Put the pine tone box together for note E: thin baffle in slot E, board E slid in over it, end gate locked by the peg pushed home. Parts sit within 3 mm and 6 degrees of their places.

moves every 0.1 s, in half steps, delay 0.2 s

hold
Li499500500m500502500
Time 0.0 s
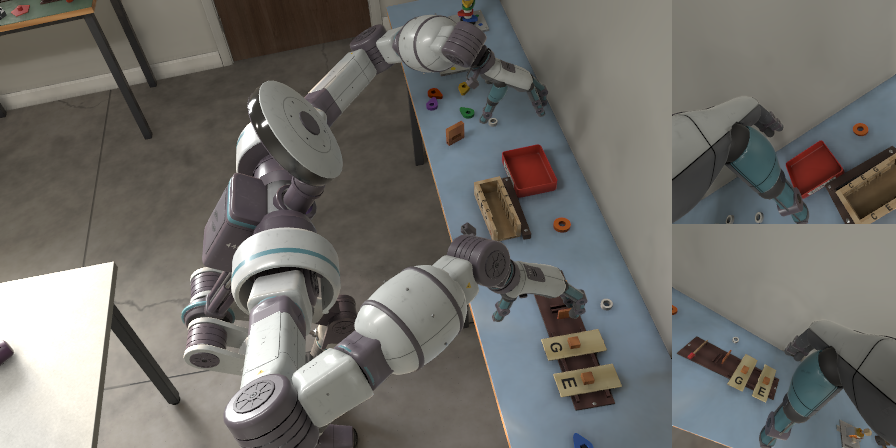C550 R549806436501600499600499507119t521486652i530630654m506630655e434748359 L561815591500600500400500493119t522514652i530370654m506370654e475814672

Li497500500m500524498
Li495500500m500554482
Li493500499m502567454
Lm503548448
Lm502521463
hold
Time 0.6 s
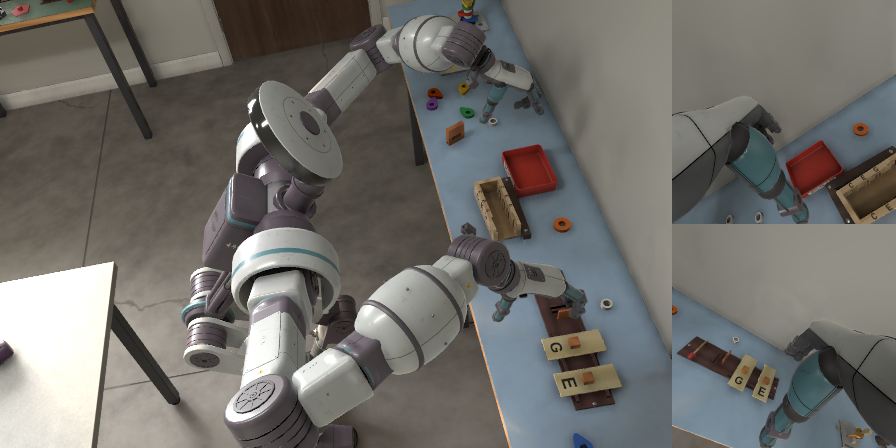C550 R549806436501600499600499507119t521486652i530630654m506630655e434748359 L561815591500600500400500493086t522514652i523374654m508441613e475814672

Lm500502492
Lm500500494
Ri499500500m500498500
Ri497500500m500476498
Ri494500500m501446482
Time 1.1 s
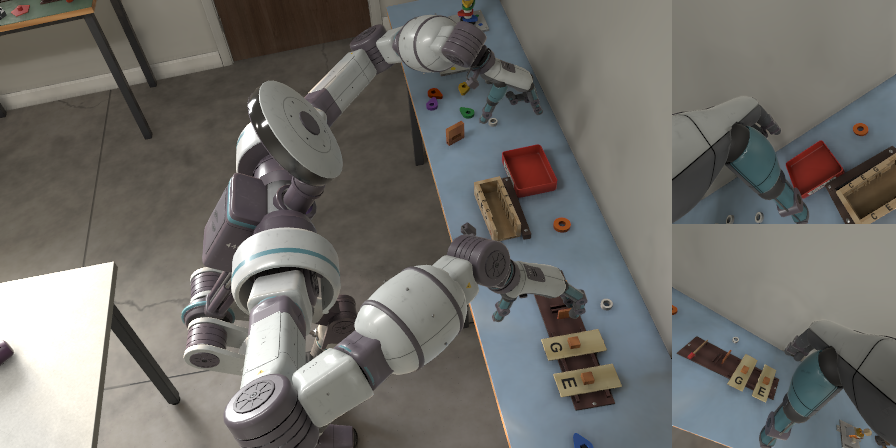C550 R549806436501600499600499507119t521486652i530630654m506630654e434748359 L561815591500600500400500493083t522514652i522374654m508445593e475814672

Ri493500499m502433454
Rm502452448
Rm502479463
hold
Rm501498492
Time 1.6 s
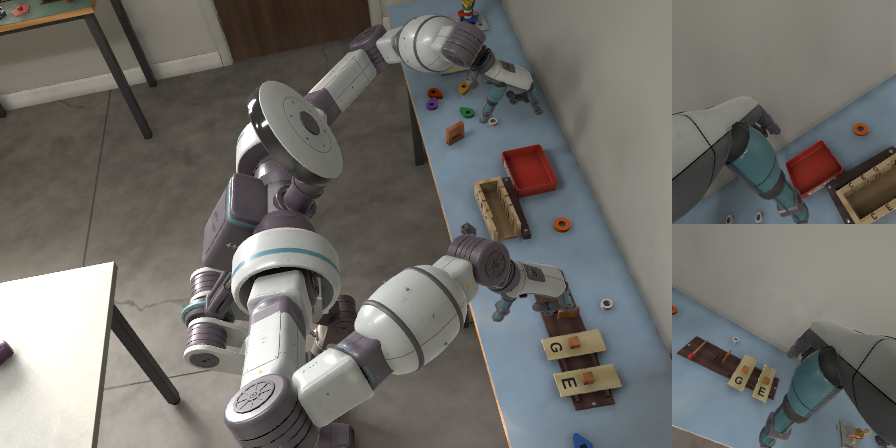C550 R549806436501600499600499507084t521486652i522626654m508556602e434748359 L561815591500600500400500493083t522514652i522374654m508445593e475814672

Rm500500494
B497499494
B489497480
B478495461
B468494445
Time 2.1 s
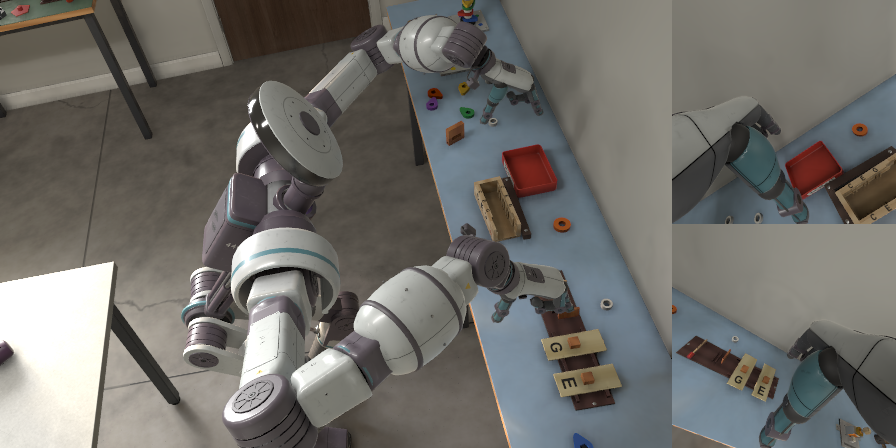C550 R547806433500600499600500505084t521486652i522625654m508555593e430748358 L562816587500600500400500495083t521514652i522374654m508445593e477815670

B463493437
B464493439
B470494449
B480496466
B492498485
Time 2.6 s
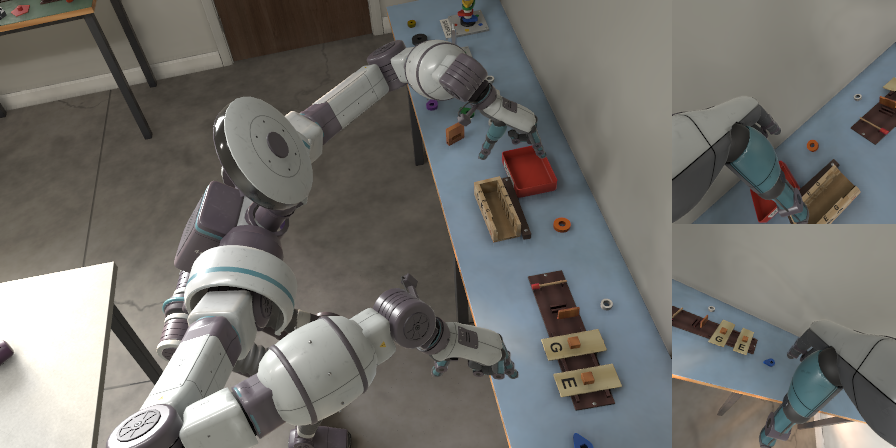C550 R509806400501600500599499485084t521486652i522625654m508555593e382749350 L554815548500600501401500515083t521514652i522374654m508445593e489814646

hold
hold
hold
hold
hold
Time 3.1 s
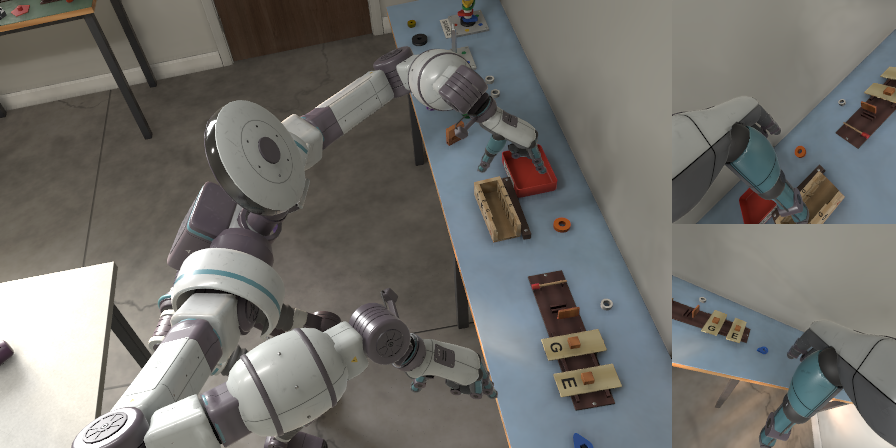C550 R506806397500600499599499483084t521486652i522625654m508555593e376748350 L555816544500600500402500517083t521514652i522374654m508445593e491815643

hold
hold
hold
hold
Ri499500500 L498500499i500501500
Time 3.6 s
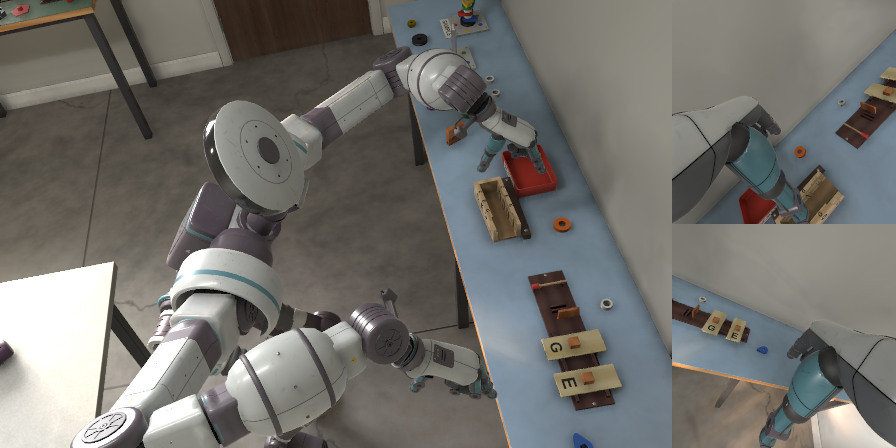C550 R506806397500600499599499483084t521486652i522625654m508555593e375748350 L554815544500600500402500517083t521514652i522374654m508445593e491814643

Rt500503501i499496500 L502506489500504500500t500497501i500504500
Rt500507501i500493500 L507514477501510498500t500493501i500507500
Rt500510501i500490500 L514528457501520496500t500490501i499506499
Rt500511501i500490500 L518540436500528494500t500489501i500506499
Rt500510500i500490500 L523550422501536493500t500490500i500507499
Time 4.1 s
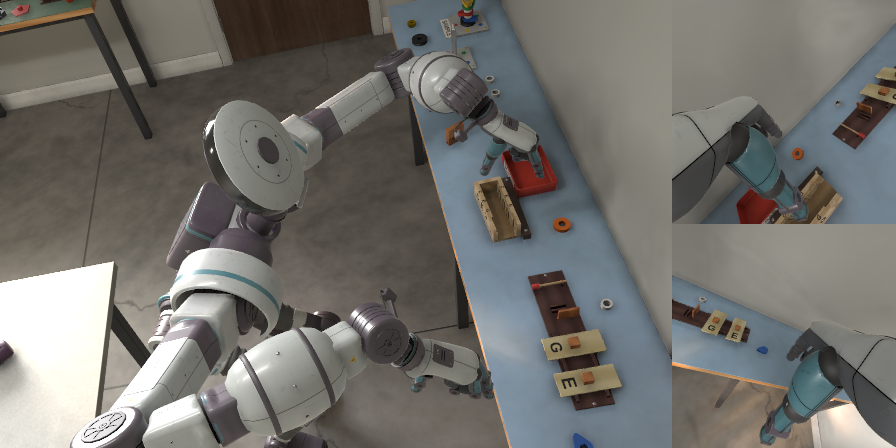C550 R505806397501600499599499483073t522493653i522617654m508555593e375748350 L556818539502600501403501524072t522507653i522384655m508445593e493816641

Rt500510500i500490499 L527552415501538493500t500490500i500509500
Rt500511500i500489494 L527554412501540493500t500489500i500510500e530532457
Rt500510498i501489488 L525554410501540493500t500489500i500511500e528530458
Rt500510493i502490484 L525554413499540492500t500489500i500511500e527532454
Rt502510487i503492487 L525554413499540492500t500490500i500511500e525536453
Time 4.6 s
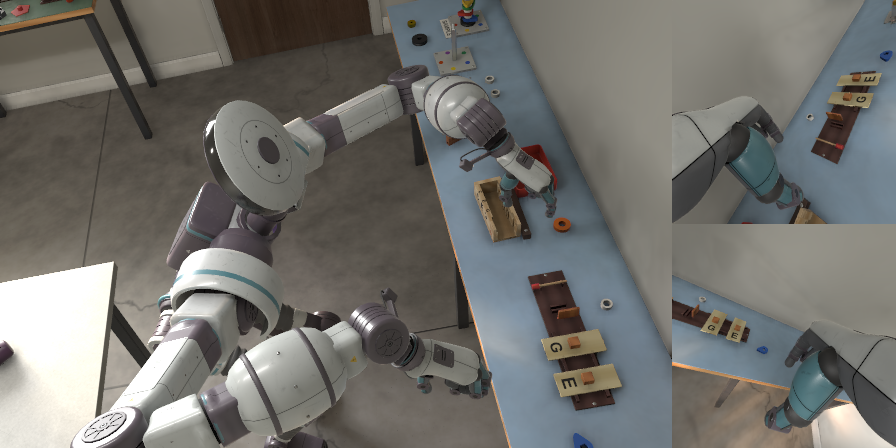C550 R505806397500600499599499483047t522510653i522599648m508555593e376748350 L563831518507600501416505554049t522490653i522398655m508445593e500824631

Rt502510482i502492492 L528554413499540492500t500490500i501511500e526534449
Rt502508486i502491497 L528556413499540492500t500491500i501511500e526534446
Rt500508492i500497499 L527556412499540492500t499490500i500506500e526534443
Rt500509498i500496500 L525552413499540492500t500490500i500505500e524532442
Rt500499502i500499500 L525554416501538493500t500499499i500504499e524530439
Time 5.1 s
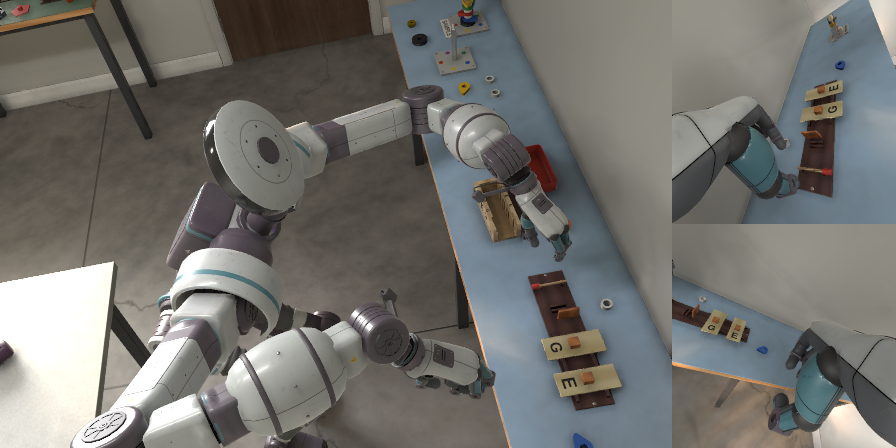C550 R505806397500600499599499483025t524525634i525586635m508555593e375748350 L570844496514599499441509580026t521476654i523414655m508445593e508832617

Rt500502501i501494498m500500497 L526550419501536493500t501492498i502514497m500500497e523526437
Rt500497499i500499500m500499500 L522544429500532494500t500499500i500501500m501500500e519522445
Rt500502499m500500501 L519534442500526494500t500497501m500500501
Rt500505499 L513524461498518496500t500499500i500498501
Rt500505499i500496499m500500499 L507514477498510496500t500489498i501510498m500500497
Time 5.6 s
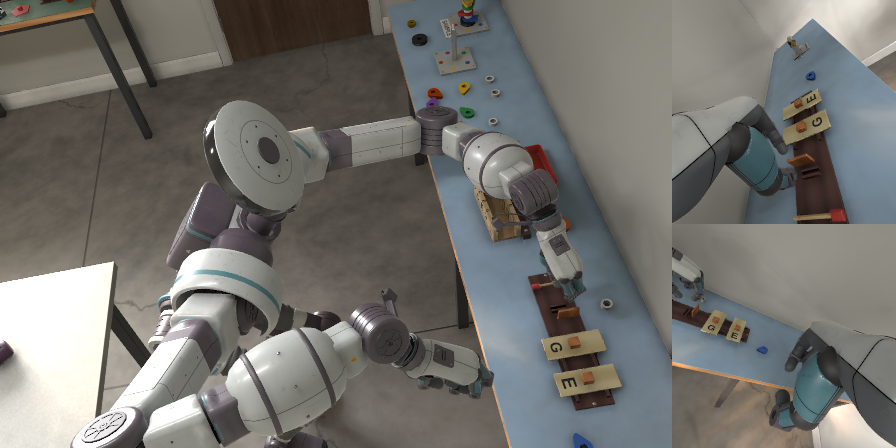C550 R505806397500600499599499483021t524528633i526583635m508554592e376748350 L577856477518598495467511594016t522469653i523419654m509446592e514838602

Rt500501500i500500501m500499500 L504506490498506499500t500499500i500499500m500501500
Rt500500499i500500501m500499500 Lm500500501
Rt500501500i500502501m500500501 L500500500500500500500
hold
hold
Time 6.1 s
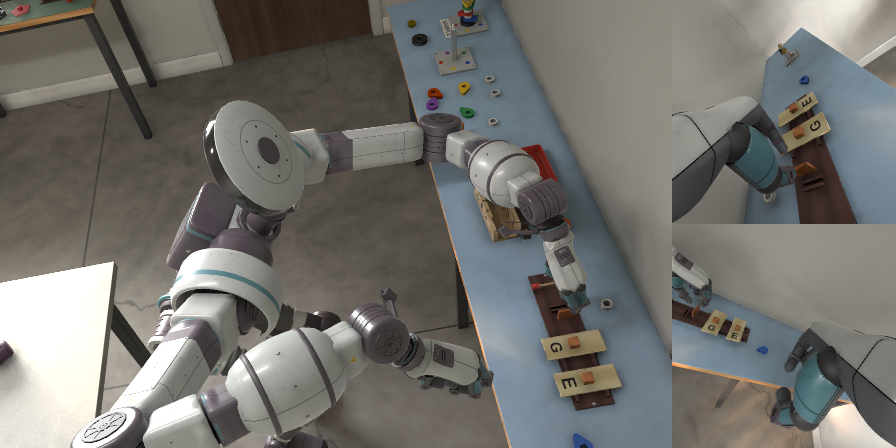C550 R505806397501600499599499483016t524532633i526583635m508554593e375748350 L578858474519598494473511595014t522466653i523418654m508446593e514839599

hold
L502512501t500496500i500502500
L503524503500502500500t500495500i500504500
L503538503t500495500
L503542503t499496500i500504500
L502538501t499496500i500504500
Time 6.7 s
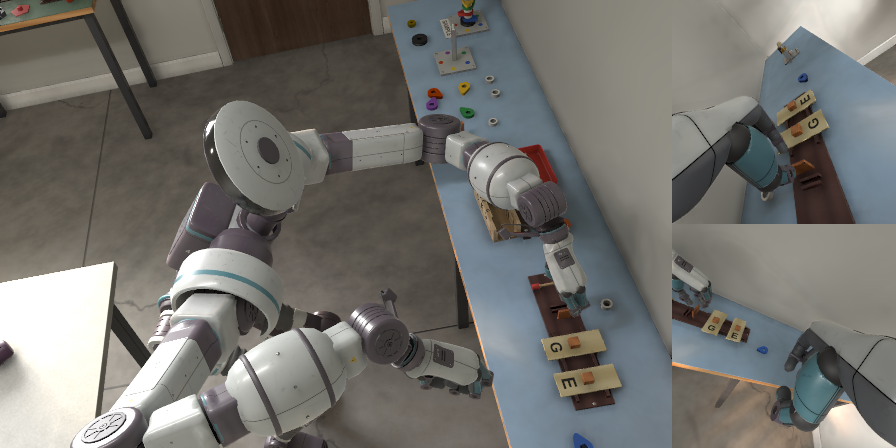C550 R505806397501600499599499483015t524533633i526583636m508554593e375748350 L578862474519598494473511596009t522463653i523421655m508445593e513841600

L502526501t500496500
L500514500t500496500i500504500
Lt500496500i500504500
Lt500496500i500504500
Lt500495500i500504500
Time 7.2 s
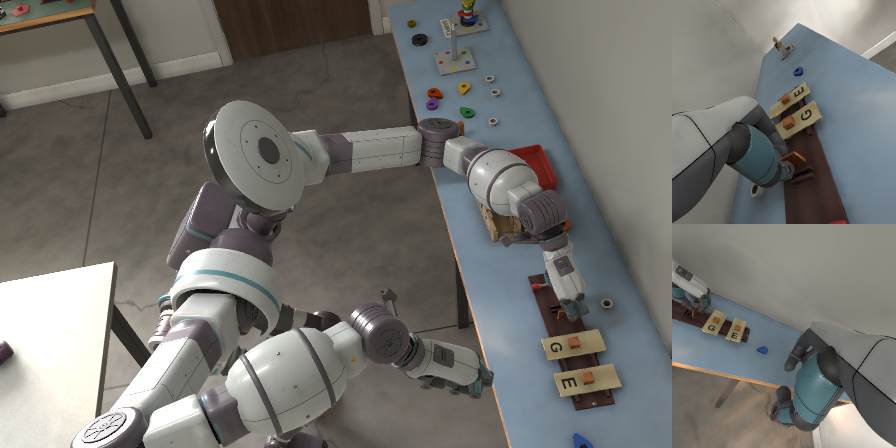C550 R505806397501600499599499483015t524533633i526583636m508554593e375748350 L578868474519598494473511596001t521457653i524426655m508445593e512844600

L500500500t500495500i500504500
Lt500496500i500505500
Lt500499499i500502499
Lt501496498i501505498m500500498
Lt501492497i501507497m500501496
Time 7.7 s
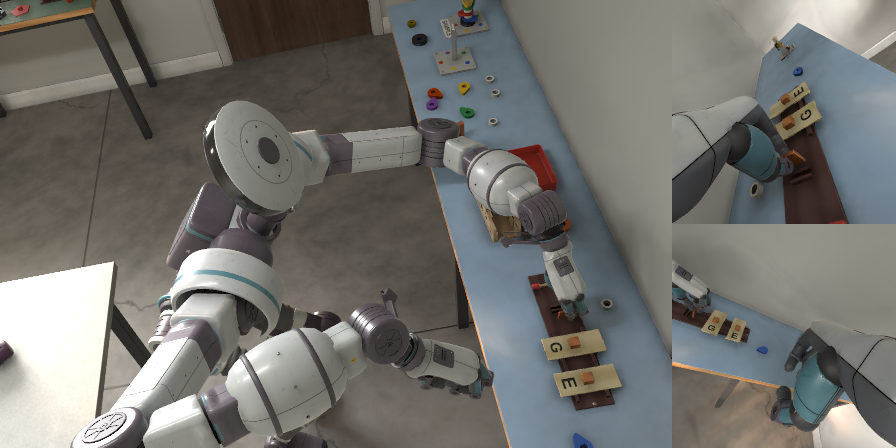C550 R505806397501600499599499483015t524533633i526583636m508554593e375748350 L578868474519598494473511596000t521453654i524430655m508445593e512845600

L500494500
L500482500m500500496
L499468502m500500496
L499462504m500500496e506476505
L494460522m500500496
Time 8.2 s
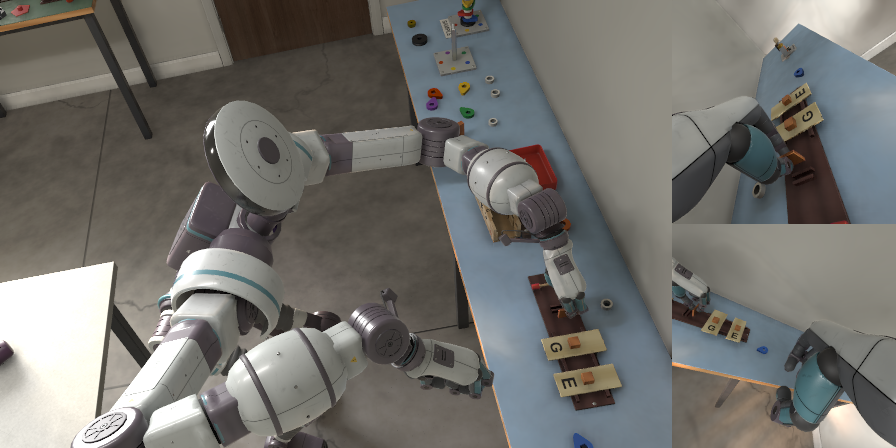C550 R505806397501600499599499483015t524533633i526583636m508554593e375748350 L578865474519598494473512596000t521452653i525431654m508446587e513843600

L486462546500500503500
L477466572499498504500m500500496
L472474593499498504500
L469480603500498506500m500500496
L467484604500498506500e452484591
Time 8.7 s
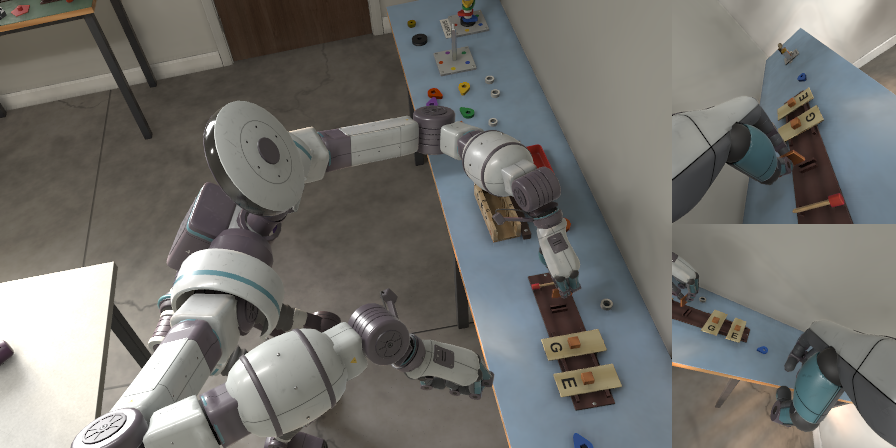C550 R505806397501600499599499483015t524533633i526583636m508554593e375748350 L574856488518598493472512595000t521452653i525431654m509446582e509839612

L467488604499498507500m500499498
L467492604499498507500
L467494604499498507500
L469492606500498506500
L468494607500498506500
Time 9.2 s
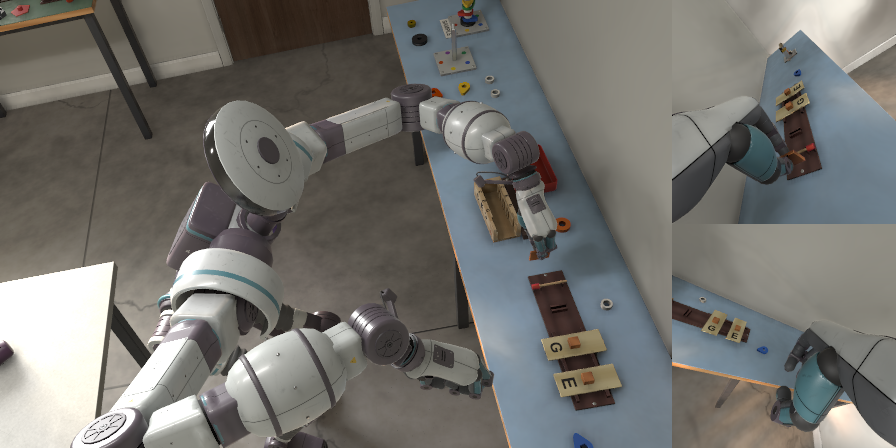C550 R505806397501600499599499483015t524533633i526583636m508554593e375748349 L565853514514599493470511595000t521452653i525431654m509445579e495836634

L466494606499498507500e429472579
L466496606501498508500e426468576
L469496606500498506500e423468570
L470500604500498506500e421468566
L470502601499498507500e421464561
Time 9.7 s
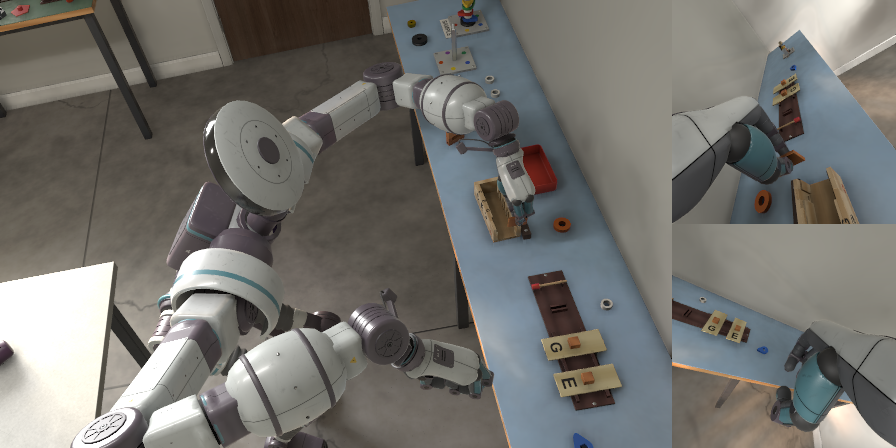C550 R505806397501600499599499483015t524533633i526583636m508554593e375748349 L556851540510599493468510594000t521452653i525431654m509445579e476829653

L472504593499498507500
L478504577500498506500
L484510555
L491510532
L495510514
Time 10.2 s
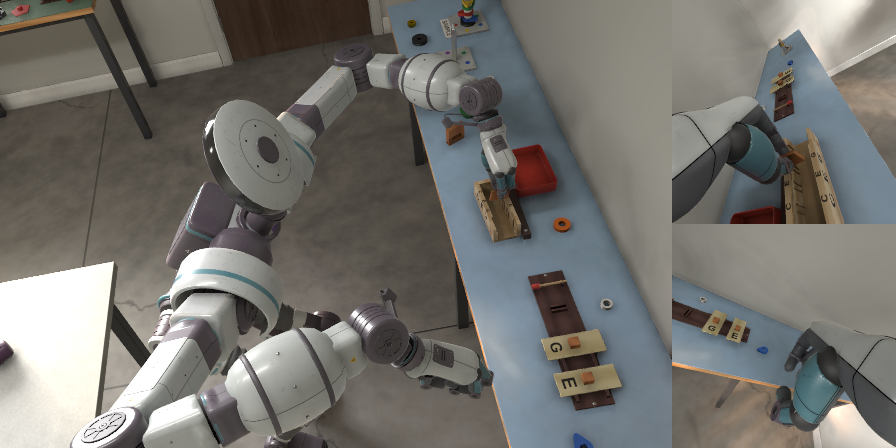C550 R505806397501600499599499483015t524533633i526583636m508554593e375748350 L549852561506599492466509593000t521452653i525431654m509445579e458821665

hold
L500502503
hold
hold
hold
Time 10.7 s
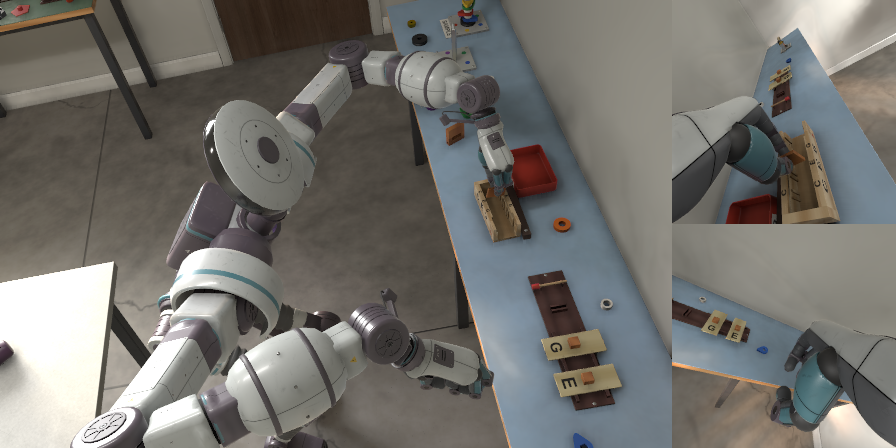C550 R505806397501600499599499483015t524533633i526583636m508554593e375748350 L548854563506600493466509594000t521452653i525431654m509445579e457821666

L499506502
L496512502497500500500
L496514502
L499512502
L503510500
L506508500500500497500
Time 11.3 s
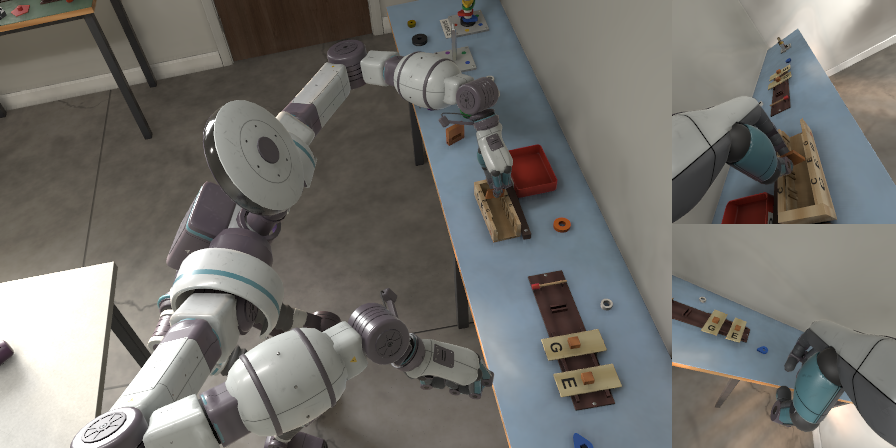C550 R505806397501600499599499483015t524533633i526583636m508554593e375748350 L548856564506599491466510593000t521452653i525431654m509445579e455821667

L501506498501500493500
L494506500502500486500
L490506499503500479500
L489506498503500479500
L491508498502500486500
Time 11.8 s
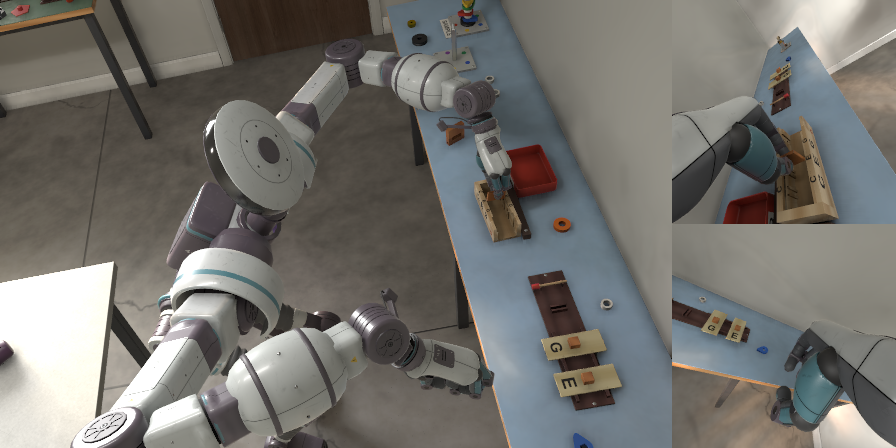C550 R505806397501600499599499483015t524533633i526583636m508554593e375748350 L548858564515599493467512594000t521452653i525431654m509445579e452819668

L497514500
L502518501500500500500
L502520501
L500522500499500502500
L500524500
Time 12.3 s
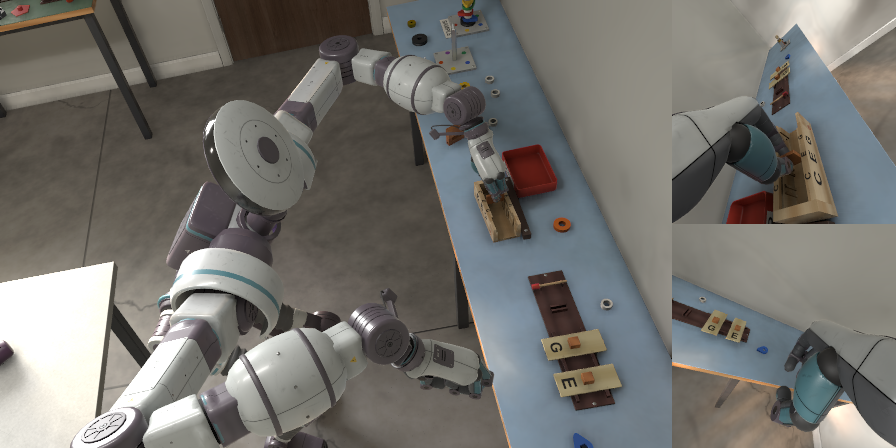C550 R505806397501600499599499483015t524533633i526583636m508554593e375748350 L547861563520598494467513594000t521452653i525431654m509445579e449818669

L500526500
L500524500
L500518500
L500510500
L500506500
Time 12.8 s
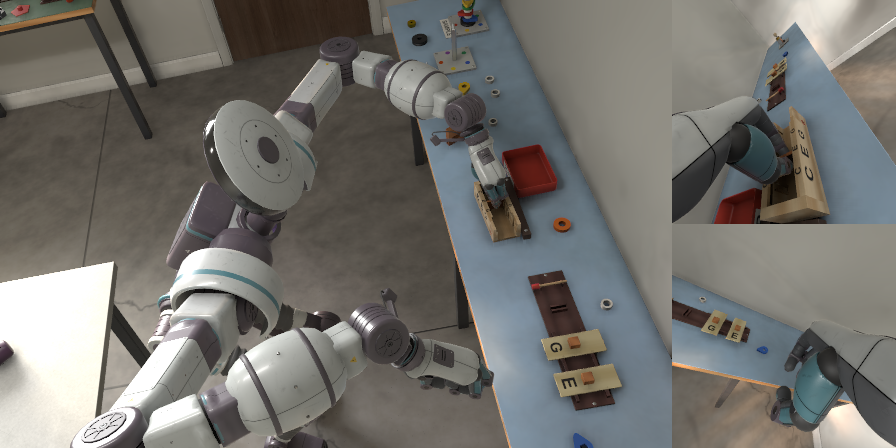C550 R505806397501600499599499483015t524533633i526583636m508554593e375748350 L547867563520598493467513594000t521452653i525431654m509445579e449819669

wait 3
L500502500t501496499i501503499
Lt499500500i500501500
L502504501t500501500i500499500
Lt500501500
Lt500501500i500499500
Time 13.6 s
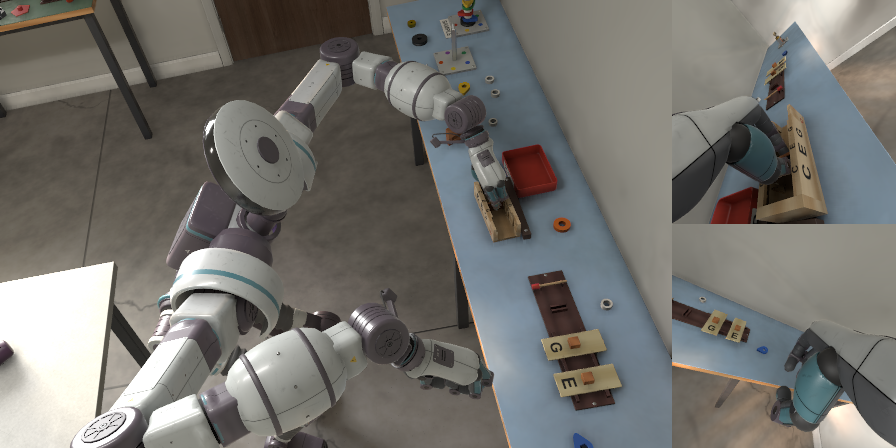C550 R505806397501600499599499483015t524533633i526583636m508554593e375748350 L548868563520598493467513594000t521453653i524430655m509445579e449820669

L500500500t500502500i499499500
L500488500t500506500i499495500m500500501
L500474500t501509500i499490500m500502504
L500464500t500511500i498488500m500501509
L501460496t500512500i498488500m500500506
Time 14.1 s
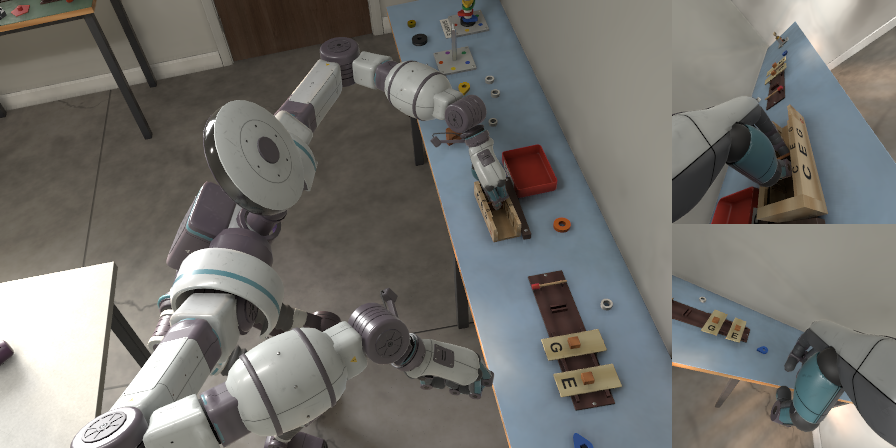C550 R505806397501600499599499483015t524533633i526583636m508554593e375748350 L548866564520598493467513594003t521459653i524425655m509445580e449819669

L503464481502494501500t500512500i499489500m500500504
L509472463502488501500t500510500i499491500m500500503
L515482434502480501500m500500503e552528474
L521486409500474500500m500500503e572538460
L521490394500468500500m500500503e590548443
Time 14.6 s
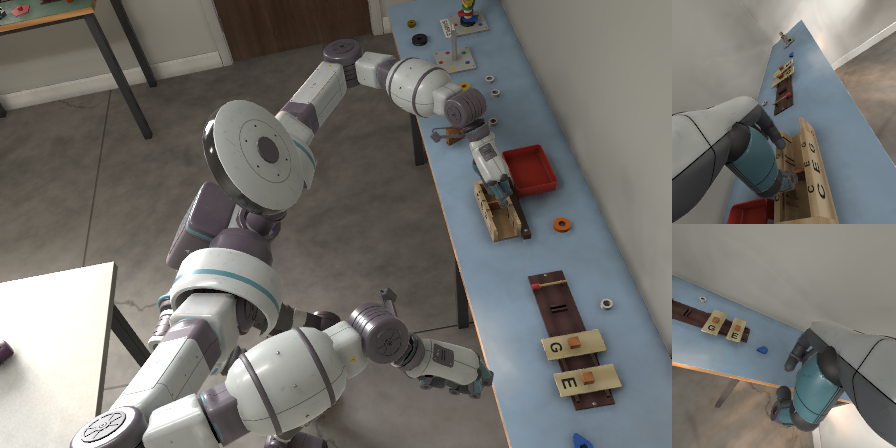C550 R505806397501600499599499483015t524533633i526583636m508554593e376748350 L549858557520598496460512591027t521475653i522409655m509446589e455822666

L522492389502466501500m500500503e600550431
L524494388502466501500e605550416
L525496386501466498500e604546408
L524498388501466498500
L524498388501466498500
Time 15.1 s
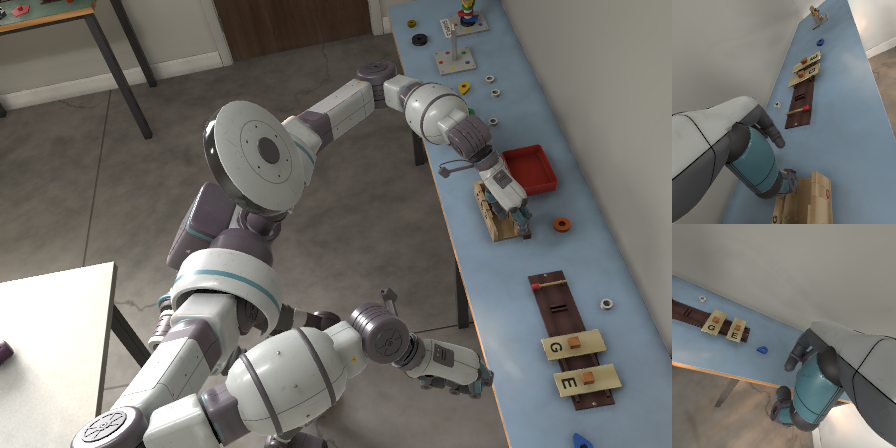C550 R505806397500600499599499483015t524533633i526583636m508554593e376748350 L556856530518598501436511576029t521476653i522408655m509446592e480834648

L525500389500466500500
L524500388500466500500e588524375
L524502388503466500500e583516368
L524500388503466500500e576512362
L525502389503466500500e565510358
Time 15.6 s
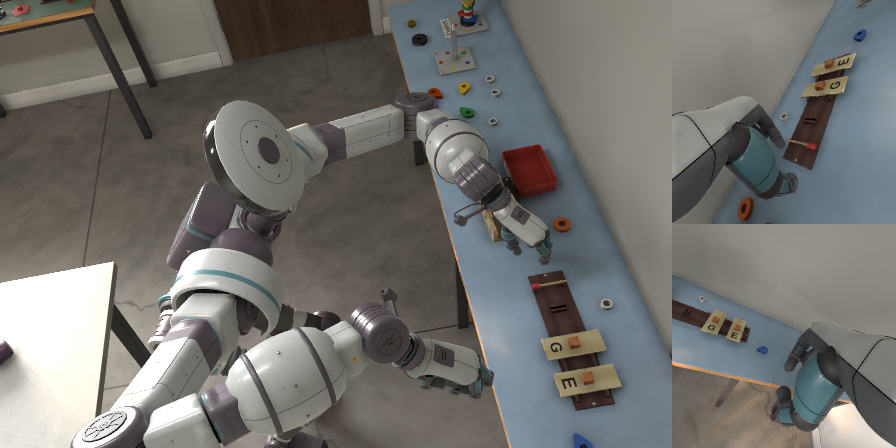C550 R505806397500600499599499483015t524533633i526583636m508554593e376748350 L562856503516599507416510553029t521476653i522408655m509446592e504841619

L525502389501466498500e557504356
L526504388501464498500e550498355
L524506388501466498500e541494353
L525502389501466498500e531490355
L525504389502466501500e521488354
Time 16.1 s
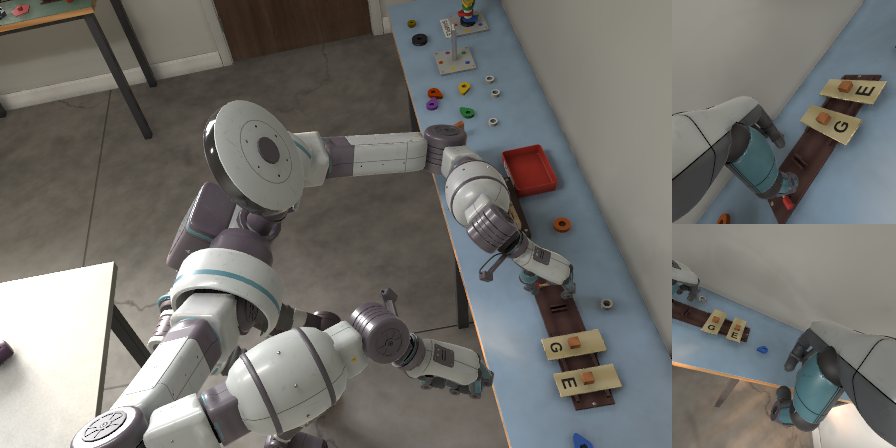C550 R505806397500600499599499483015t524533633i526583636m508554593e376748350 L569857475512599512404508525029t521476653i522408655m509446592e518842583

L525504389502466501500e516478354
L524506391503466500500e515446367
L524504393501468498500e513418381
L524502402501470498500e507406389
L520502422498476499500e498436405
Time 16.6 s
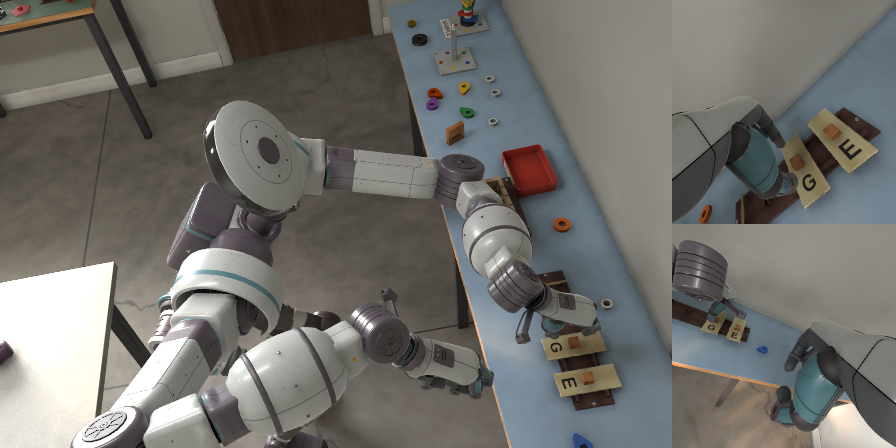C550 R505806397500600499599499483015t524533633i526583636m508554593e376748350 L575857447506599516400507496029t521476653i522408655m509446592e523832548

L514502441498480499500e490468423
L511504457500486500500
L510502464500490500500
L507502480498494499500
L502502491
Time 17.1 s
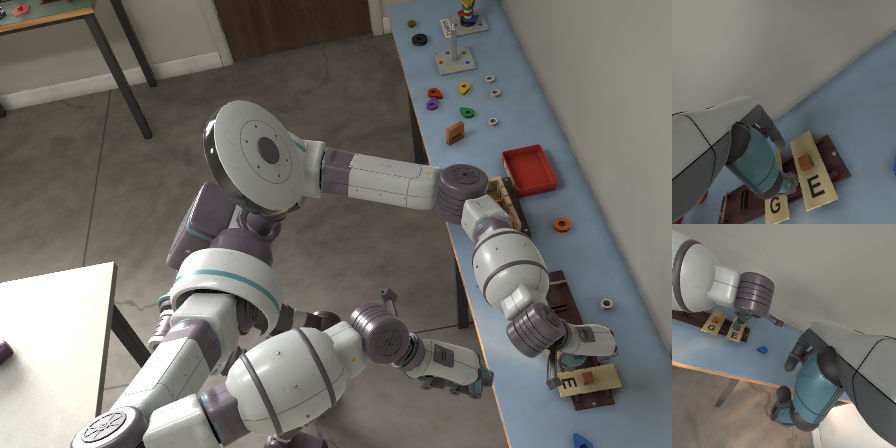C550 R505806397500600499599499483015t524533633i526583636m508554593e376748350 L579858432503599517402506480029t521476653i522408655m509446592e522822528

L501500498
L500500500500500500500
hold
hold
hold
L501512498t500497500i500504500
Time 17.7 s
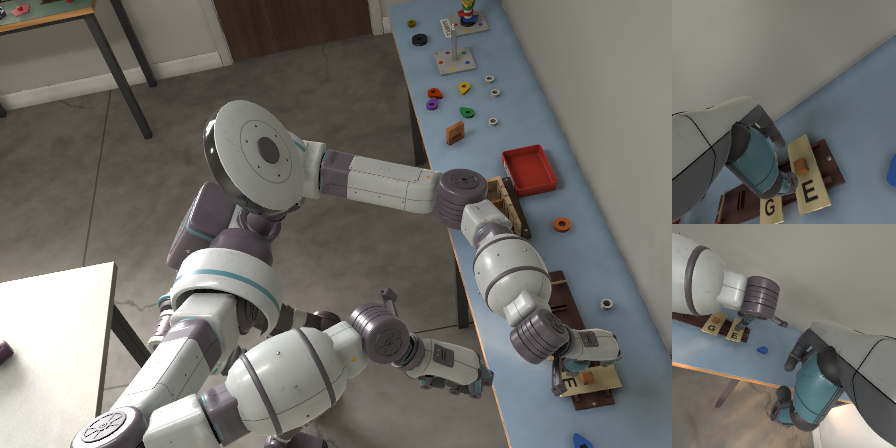C550 R505806397501600499599499483015t524533633i526583636m508554593e375748350 L579858431503599516403507478029t521476653i522408655m509446592e521822527

L503526500t501493500i501507500
L501540498499500502500t500490500i501510500
L503544500t500489500i501511500
L501538498t500497500i500501500
L500530500t500497499i500505499
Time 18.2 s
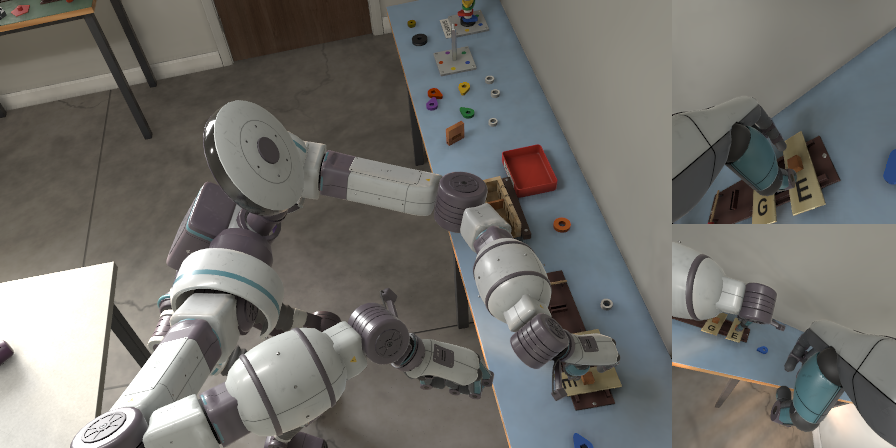C550 R505806397501600499599499483015t524533633i526583636m508554593e375748350 L579865431502599516403506478014t521467653i523417655m509446592e521826527

L500514500500500500500t500501500i500502500e500500500
Lt500497500i501504500
Li500503501
Lt500497500
Lt500499500i500503499
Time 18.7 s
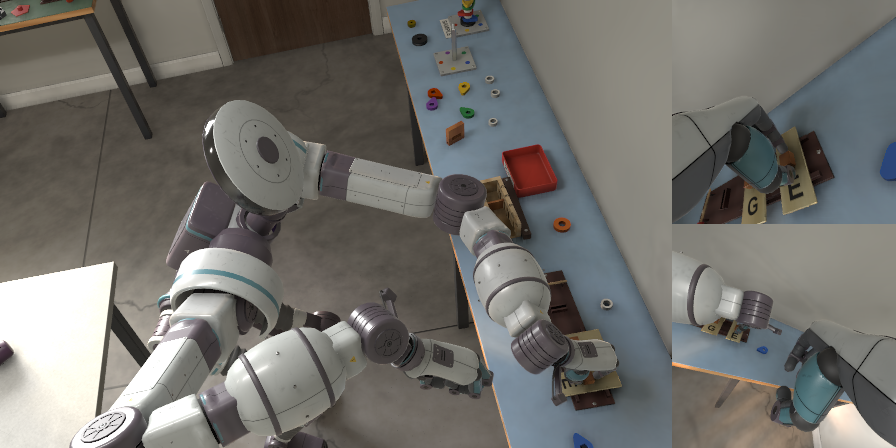C550 R505806397501600499599499483015t524533633i526583636m508554593e375748350 L579868431502599516403506478010t521464653i523421655m509446592e520827527

L500504500t501494498i501507497m500500498
Lt501489497i502511496m500501496
Li502512496
Lt502489498m500500496
Lt502489497i502512496m500500496
Li502512497m500500496
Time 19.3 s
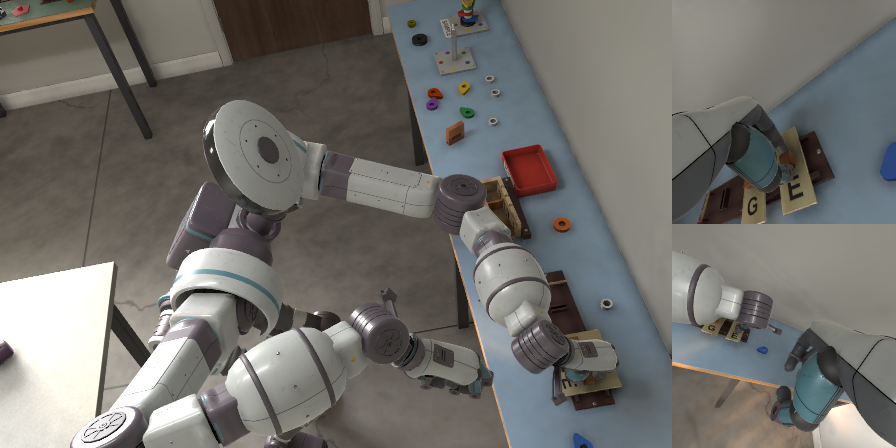C550 R505806397501600499599499483015t524533633i526583636m508554593e375748350 L580868431502599516403505478006t521462652i524423654m509447588e520827527

L500496500m500500496
L500486500
L499472507500504500500m500500496
L496464520500510500500
L490466542499518502500
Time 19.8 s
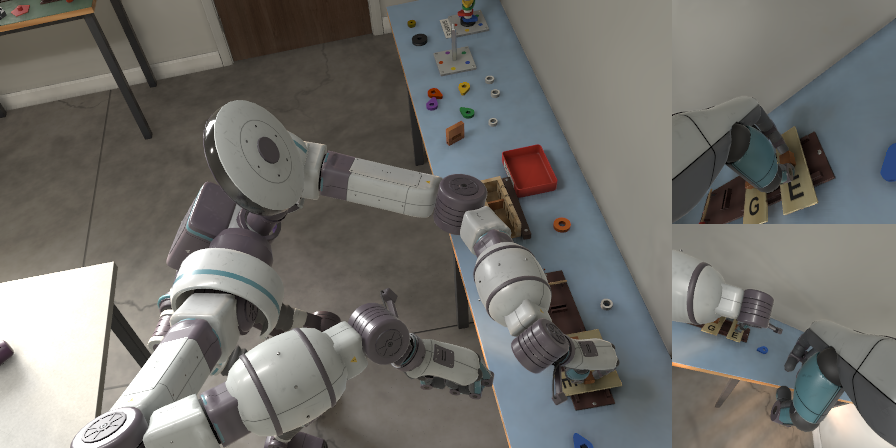C550 R505806397500600499599499483015t524533633i526583636m508554593e375748350 L579866431502599516402505479006t522462652i524423655m509446582e521826528

L483472562497528503500m500499498
L481478579496534505500e520502623
L479482588496538505500e515504632
L479486588496538505500m500498499e506506636
L478488587495538506500e498510631
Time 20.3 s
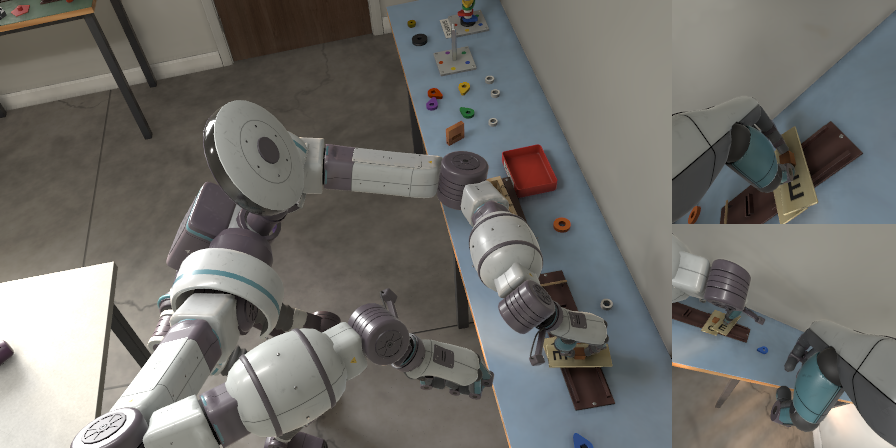C550 R505806397501600499599499483015t524533633i526583636m508554593e375748349 L576859447505599513400504503007t522462652i524423655m509445579e525826552

L478490587495538506500e490510630
L479492588495540506500e483510629
L479494588498540506500
L479492588496540505500
L478494587495538506500
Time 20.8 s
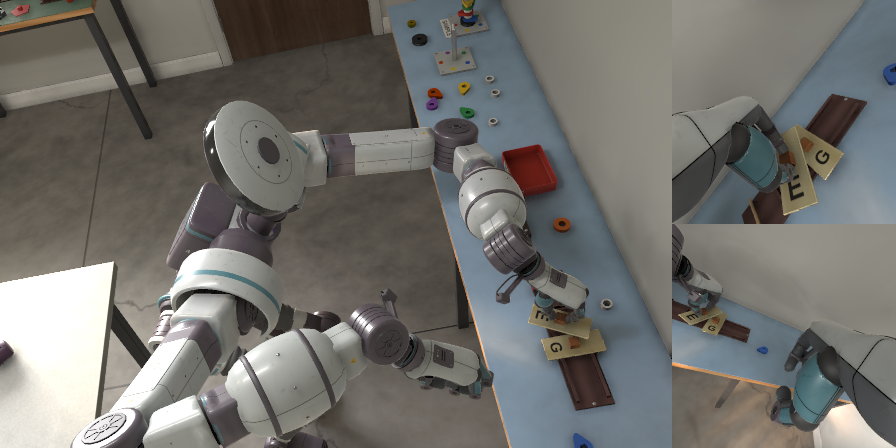C550 R505806397501600499599499483015t524533633i526583636m508554593e375749349 L570856468506600508407503536008t522462652i524423655m509444578e522828585

L479496588495538506500
L479496588495540506500e455500612
L481496589496540505500e452496607
L482496588495538506500e447496603
L480498586495538506500
